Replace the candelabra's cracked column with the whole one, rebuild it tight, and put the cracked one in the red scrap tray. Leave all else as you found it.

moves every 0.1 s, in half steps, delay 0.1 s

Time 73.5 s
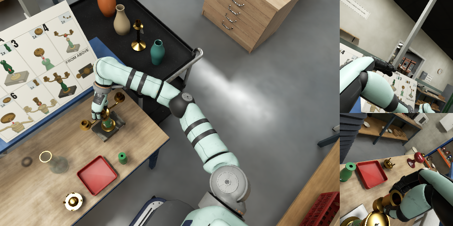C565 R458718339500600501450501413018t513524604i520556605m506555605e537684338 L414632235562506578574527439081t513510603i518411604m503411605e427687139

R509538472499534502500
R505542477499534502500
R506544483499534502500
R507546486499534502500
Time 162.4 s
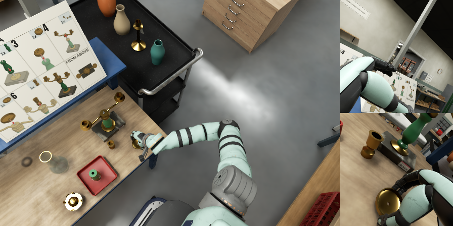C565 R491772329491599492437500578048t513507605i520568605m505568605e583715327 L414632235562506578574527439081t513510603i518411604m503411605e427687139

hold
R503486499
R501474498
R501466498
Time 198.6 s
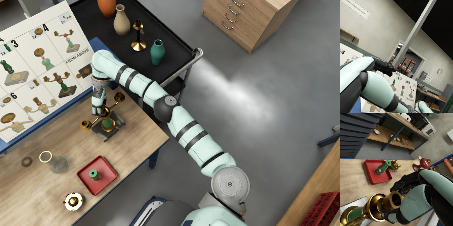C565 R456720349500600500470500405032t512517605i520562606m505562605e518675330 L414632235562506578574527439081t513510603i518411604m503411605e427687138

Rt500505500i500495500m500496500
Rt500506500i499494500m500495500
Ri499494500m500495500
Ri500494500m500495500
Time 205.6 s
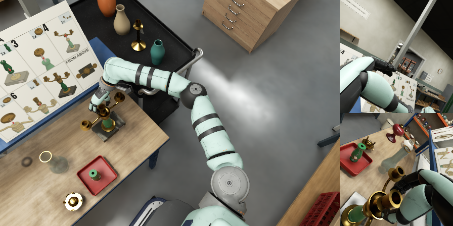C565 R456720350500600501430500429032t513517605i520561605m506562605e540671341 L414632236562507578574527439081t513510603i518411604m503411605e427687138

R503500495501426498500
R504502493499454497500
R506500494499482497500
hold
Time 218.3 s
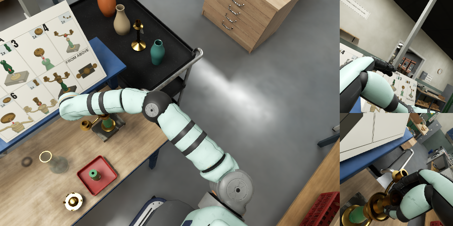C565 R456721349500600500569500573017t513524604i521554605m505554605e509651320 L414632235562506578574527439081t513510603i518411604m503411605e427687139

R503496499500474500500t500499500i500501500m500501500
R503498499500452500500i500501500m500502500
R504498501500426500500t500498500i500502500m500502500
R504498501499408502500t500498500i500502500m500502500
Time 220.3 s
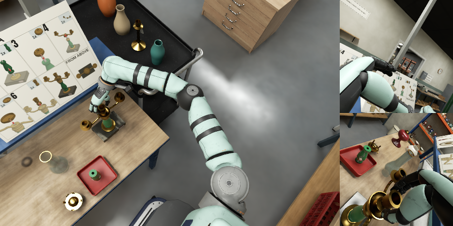C565 R456720350499600500443500418032t513517604i520562606m506562605e528675336 L414632236562506578574527439081t513510603i518411604m503411605e427687139

R504502493501452498500
R506498494502482497500
R507498497
hold
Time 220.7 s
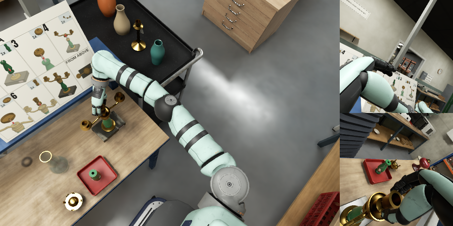C565 R455720349500600500469500405032t513517604i520562606m506562605e518674330 L414632235562506578574527439081t513510603i518411604m503411605e427687139

R506498499500500500500t500501500i500498500m500499500
Rt500505500i500494500m500495500e490510493
hold
Ri500494500m500495500
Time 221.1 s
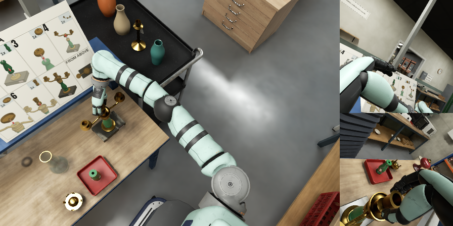C565 R456720349500600500470500405027t513519604i520559606m506560605e518676329 L414632235562506578574527439081t513510603i518411604m503411605e427687139

Rt500504500i500494500m500495500
Rt500499500i500494500m500495500
Ri500499499m500495500
Rt500505499i500496499m500499499
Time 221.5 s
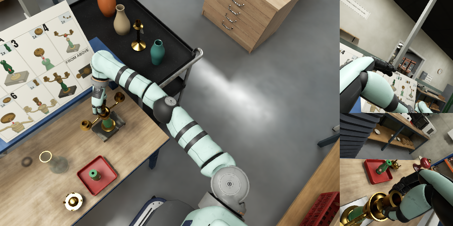C565 R455720349500600500469500405021t513521605i520555606m506555605e518676329 L414632235562506578574527439081t513510603i518411604m503411605e427687139

Rt501513497i499493498m499497498
Rt501519495i499490497m499494497
Rm499493497
Rt502518495i498489497m500492497
Rt502517495e494508494
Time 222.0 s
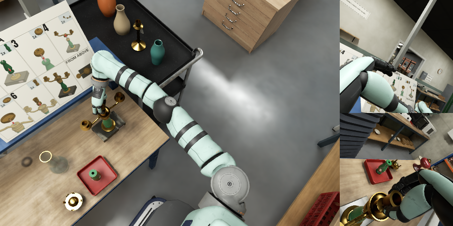C565 R456721349500600500469500405018t512523604i521554606m505554605e518676329 L414632235562506578574527439081t513510603i518411604m503411605e427687139

R504496498500512500500
R504496498500530500500i498489496
R506498499500558500500
R506498499500586500500t503516495i498490497m500494498
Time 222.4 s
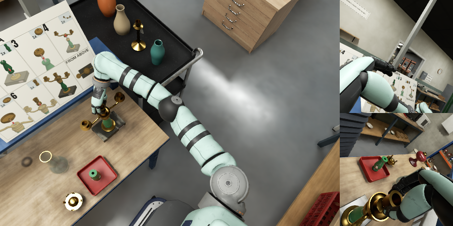C565 R455721349501600500448501415018t512523604i520554606m505554605e528681335 L414632235562506578574527439081t513510603i518411604m503411605e427687139

R506496499499600502500t503517495m500493498
R506496499499604502500
R504498501499606502500i498489497m499492497
R503498499499606502500t504517494
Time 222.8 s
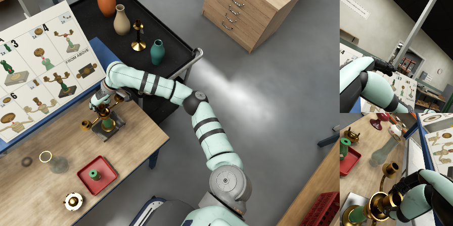C565 R456721349502600500406502466018t512523604i520554606m506555605e544684340 L414632235562506578574527439081t513510603i518411604m503411605e427687139

R504498498499606502500
R504498498501606503500
R503498499502606501500
R503498499500606500500
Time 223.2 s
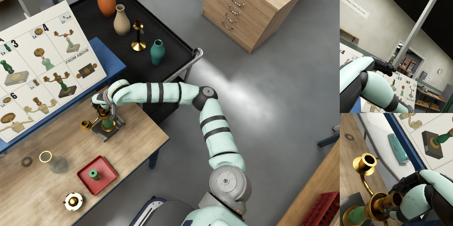C565 R456721349500600500415501553018t513524604i520554606m505555605e550678343 L414632235562506578574527439081t513510603i518411604m503411605e427687139

R503498499500606500500
R504498498501606498500
R504498498501606498500
R504498498501604498500e411470468
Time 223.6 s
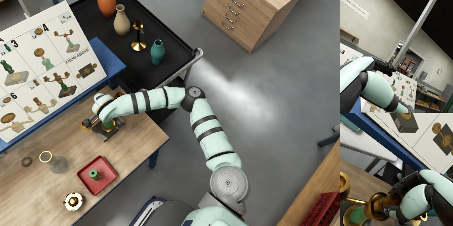C565 R456721349499600499479501598018t514524604i520554606m505555605e536676339 L414632235562506578574527439081t513510603i518411604m503411605e427687139

R504498498501588498500t501516496i499488496
R504496498501564498500
R506496499501548498500
R504498498499544497500
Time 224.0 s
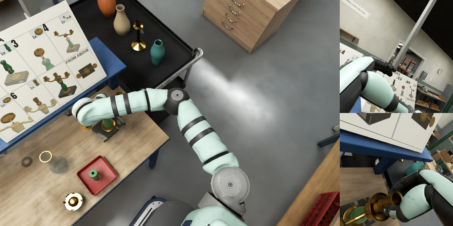C565 R456721349499600500527500596018t513524604i521553606m505555605e525671335 L414632235562506578574527439081t513510603i518411604m503411605e427687139

R503502495499546497500e449436464
R503502495499552497500e435396443
R504498498500556500500e427408426 Le498500503
R502492501502538501500e451450444
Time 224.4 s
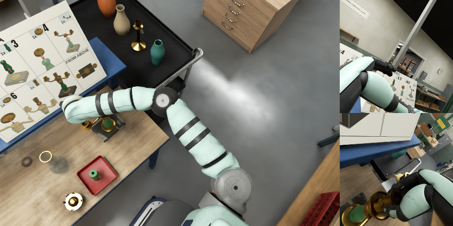C565 R456721349500600500564500577017t513524604i522554606m505554605e511653323 L414632235562506578574527439081t513510603i518411604m503411605e427687138

R502492501500516500500
hold
R504494501
hold
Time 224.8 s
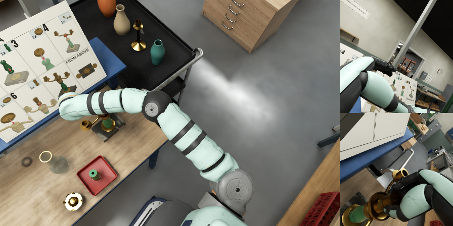C565 R456721349500600500569500572017t513524604i522553606m505554605e509651320 L414632236562506578574527439081t513510603i518411604m503411605e427687138

Rt502513496i497490497m500494498
R503496499502496501500t501505499i499496499m500498499
R503496499502492501500t500499500i500501500m500501500
R504494498500476500500t500499500i500501500m500501500
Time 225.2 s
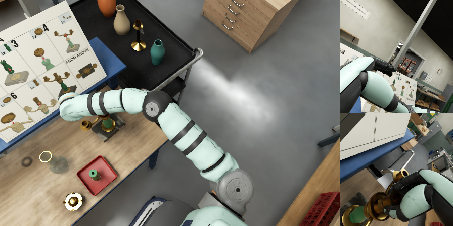C565 R456721349500600500568500574018t513524605i521554606m504554605e509651320 L414632235562506578574527439081t513510603i518411604m503411605e427687138

R504496501500454500500t500498500i500502500m500502500
R503496502500430500500t500498500i500502500m500502500
R503496502500410500500t500495500i500505500m500505500
R504498501499400502500t500494500i499506499m501506500
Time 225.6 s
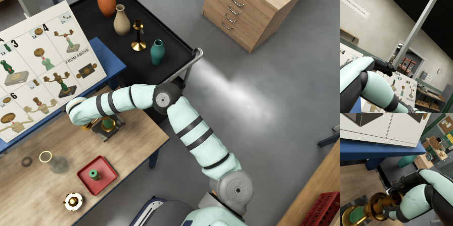C565 R456721349501600501523499597025t513521605i522558606m504558606e520647328 L414632235562506578574527439081t513510603i518411604m503411605e427687139

R504498501499398502500t500496500m501504500
R504496501499398502500i499502500
R504498501499398502500i499500500
R504498501499398502500
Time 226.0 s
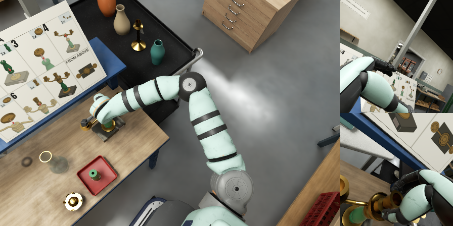C565 R456720349501600500456500590033t513517605i521562606m505562606e533649336 L414632235562506578574527439081t513510603i518411604m503411605e427687139

R503498502499398502500e562520522
R503498502499400502500
R503498502499404502500
R502498501499406502500e520558510
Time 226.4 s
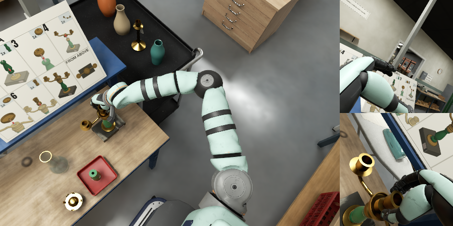C565 R456721349501600501406501534033t513517605i520562606m505562606e547653341 L414632235562506578574527439081t513510603i518411604m503411605e427687139

R501498503499406502500
R503498502497402501500
R503498499497400501500
R501498498497398501500
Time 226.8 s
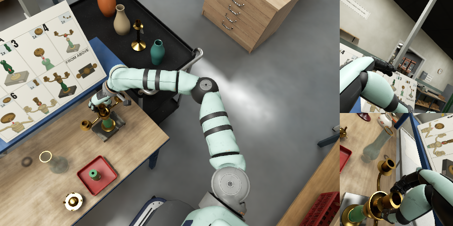C565 R456720350500600501411501454033t513517605i520562606m505562606e545668342 L414632236562506578574527439081t513510603i518411604m503411605e427687139

R499498497497398501500e394544464
R501498496498408499500e384538451
R502500494499424497500
R504500493499448497500e408500443
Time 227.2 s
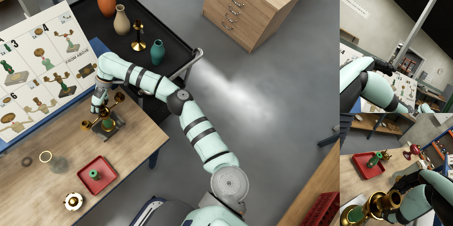C565 R456721350499600500460500408032t513517605i520562606m505562606e523675333 L414632236562506578574527439081t513510603i518411604m503411605e427687139

R504498493e453500467
hold
R508498498501500498500
hold
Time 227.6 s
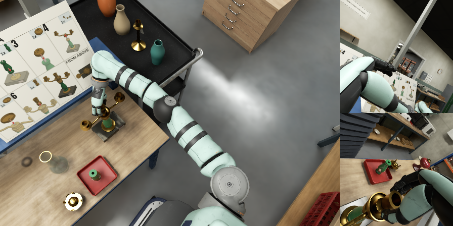C565 R455720349500600500469500405032t513517605i520562606m505562606e518675330 L414632235562506578574527439081t513510603i518411604m503411605e427687138

Rt500501500i500499500m500499500
R502498497t500506500i500494500m500494500
R502498497
Rt500505500i500494500m500494500
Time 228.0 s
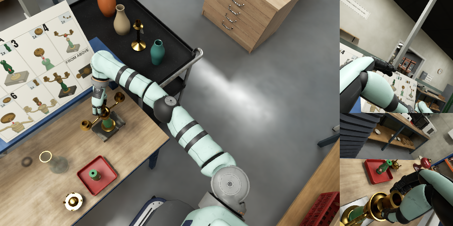C565 R455721349500600500470500405024t513520605i520557606m505557606e518675329 L414632235562506578574527439081t513510603i518411604m503411605e427687139

Rt500505500i500494500m500494500
Rt499500500i500498500m500494500
Rt500502499i500498499m500499499
Rt501509498i499495499m500496498
Rt501515496i499492498m500494497
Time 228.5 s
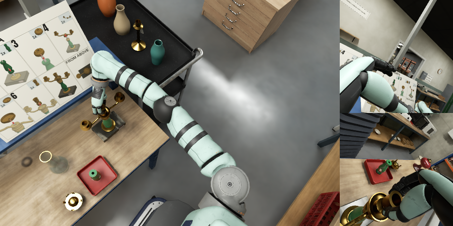C565 R455721349500600500469500405019t513523605i520555606m506554606e518675329 L414632235562506578574527439081t513510603i518411604m503411605e427687138

Rt501513496i499493498
Rt501513496i499492497m500493497
hold
Rt501513497m499493497e493508493
Rt502514496i498492498
hold
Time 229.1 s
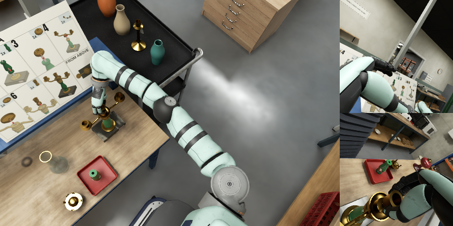C565 R455721349500600500469500405018t513523604i521554605m505553605e517677329 L414632235562506578574527439081t513510603i518411604m503411605e427687138

R506496499500510500500t502515496
R506496499500528500500m500493497
R506496499499550502500t502516495i498491497m500492497
R506496499499570502500t502518495i498490497m500491497
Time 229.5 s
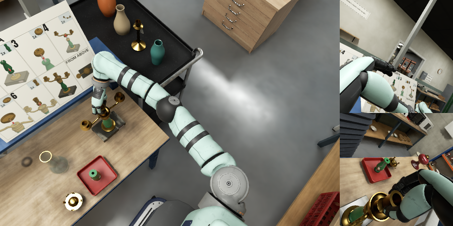C565 R456721349501600500456501410018t513523604i520554605m505553605e527680334 L414632235562506578574527439081t513510603i518411604m503411605e427687138

R506496499499580502500
R504496501499584502500
R503496499499584502500t503518494m500491496
R504496498499584502500e558500514
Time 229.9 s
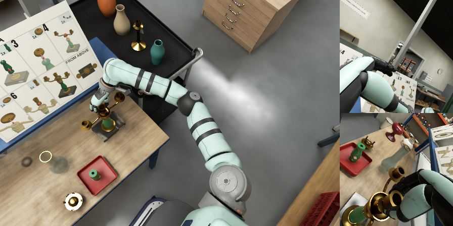C565 R456721349501600500417501444018t512524604i520555606m505554606e541683340 L414632235562506578574527439081t513510603i518411604m503411605e427687138

R504496498499584502500
R504496498499584502500
R504496498499584502500
R504496498499586502500
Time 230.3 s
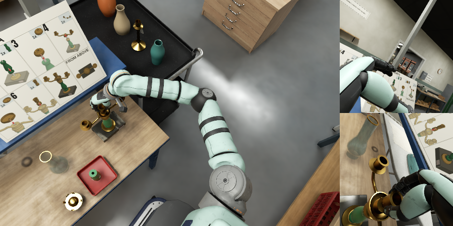C565 R456721349501600500400501504018t512524604i520555606m505554605e552681342 L414632235562506578574527439081t513510603i518411604m503411605e427687139

R504496498500584500500
R504496498500578500500
R504496498500572500500
R504496498500566500500t504517495i499489497
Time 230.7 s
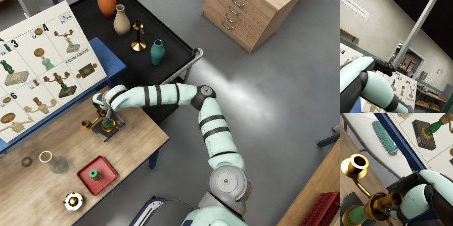C565 R456721349500600499426500567018t512524604i520555606m505554605e547677342 L414632235562506578574527439081t513510603i518411604m503411605e427687139

R504496498501558498500
R504496498501548498500
R503496499500532500500
R503496499500514500500
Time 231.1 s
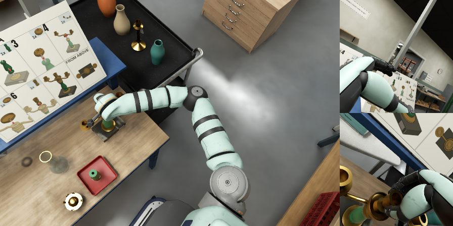C565 R456721349500600500457500590018t511524604i521554606m506554605e540676341 L414632235562506578574527439081t513510603i518411604m503411605e427687138

Rt507518494m499490496
hold
Rt507517495
Rt503508498i499495498m500496498
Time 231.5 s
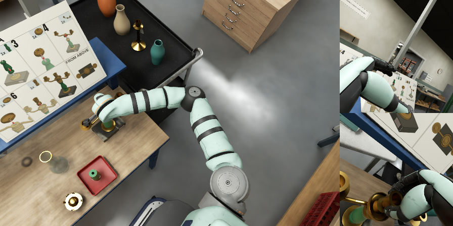C565 R456721349500600500460500592017t511524604i521554606m505554605e540676340 L414632235562506578574527439081t513510603i518411604m503411605e427687138

Rt499500500i500499500m501500500
R502498497t499499500i500501500m500501500
Rt499499500i500502500m500502500
Rt500498500i500502500m500502500
Rt500497500i500503500m500503500
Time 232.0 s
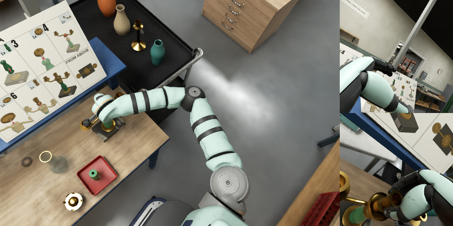C565 R456721349500600500460500592022t510522605i522556606m505556606e540676340 L414632235562506578574527439081t513510603i518411604m503411605e427687139

Rt501492500i499509500m500509500
Rt502487500i499513499m500514499
Rt502483500i499516499m500516499
Rt501486500i499514500m500514500
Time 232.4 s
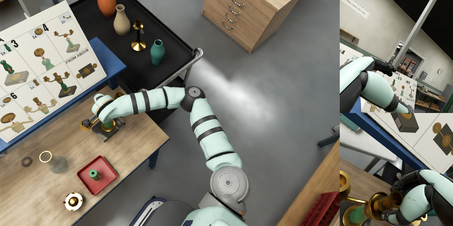C565 R456721349500600500460500592047t512510605i521569605m506569605e540676340 L414632235562506578574527439081t513510603i518411604m503411605e427687139

Rm500508500
hold
hold
hold
R503486499502500501500
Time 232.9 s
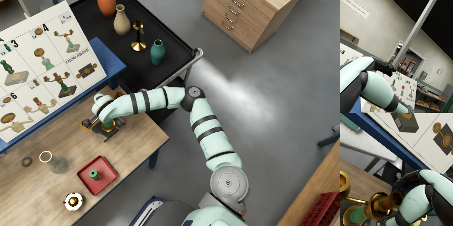C565 R456721349500600500460500592064t512501605i520578606m506577605e540676340 L414632235562506578574527439081t513510603i518411604m503411605e427687139

R503468499503496502500
R508448495507492504500
R513434492510488507500
R523440484512482510500
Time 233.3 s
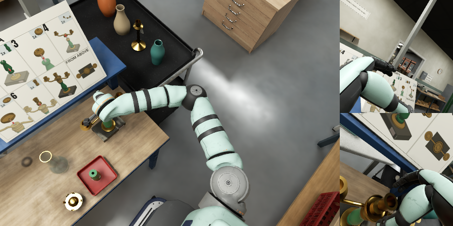C565 R456713349497600504457496590064t512501605i520578606m506577605e542672342 L414632235562506578574527439081t513510603i518411604m503411605e427687139

R536460474516478513500
R544476469517476514500
R546482466517476514500
R548486467517476511500
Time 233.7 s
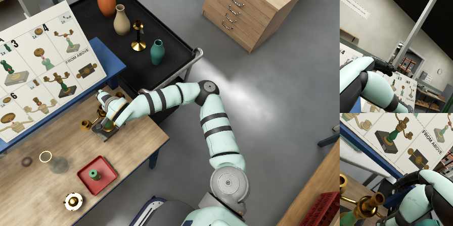C565 R462705344488598513445482581064t512501605i520578606m506577605e552670344 L414632235562506578574527439081t513510603i518411604m503411605e427687139

R546486466517476511500
R546486466517476514500
R546486466517476514500
R542486468516478513500
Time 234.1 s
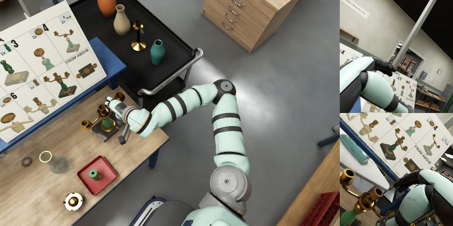C565 R473702336473593524433464565064t512501605i520578606m506577605e570669344 L414632235562506578574527439081t513510603i518411604m503411605e427687139

R537490472513482509500
R524494482508488505500
R510496492
hold
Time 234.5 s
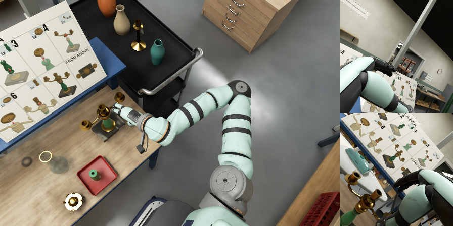C565 R479700331464589528428455553064t512501605i520578606m506577605e577667343 L414632235562506578574527439081t513510603i518411604m503411605e427687139

hold
hold
hold
hold
